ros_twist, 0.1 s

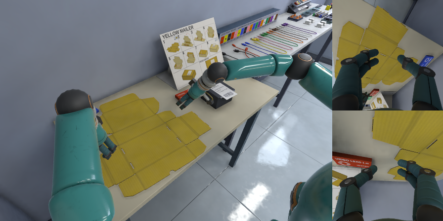R 687 -12 877, 51 15 -85, -30 96 -1, 45, tips 0 -32 145, 12 30 147, -12 30 147. L 617 405 941, 22 -9 -97, 89 43 16, 42, tips 0 31 145, 12 -28 146, -12 -28 146. Base. Camera 201 453 1444, 58 -44 -68, -60 -80 0

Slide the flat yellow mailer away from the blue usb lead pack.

right_twist: {linear: {x: 0.026, y: -0.002, z: -0.037}, angular: {x: 0.00, y: 0.00, z: 0.00}}
right_gripper: {position: 0.046}
right_thumb: {thumb_x: 0.000, thumb_y: 0.000, thumb_z: 0.000}
right_index: {index_x: 0.000, index_y: 0.000, index_z: 0.000}
right_middle: {middle_x: 0.000, middle_y: 0.000, middle_z: 0.000}
left_twist: {linear: {x: 0.140, y: 0.043, z: -0.104}, angular: {x: -0.41, y: -0.08, z: 1.04}}
left_gripper: {position: 0.045}
left_thumb: {thumb_x: 0.000, thumb_y: 0.000, thumb_z: 0.000}
left_index: {index_x: 0.000, index_y: 0.000, index_z: 0.000}
left_middle: {middle_x: 0.000, middle_y: 0.000, middle_z: 0.000}
cmd_vel: {linear: {x: 0.000, y: 0.000}, angular: {z: 0.00}}
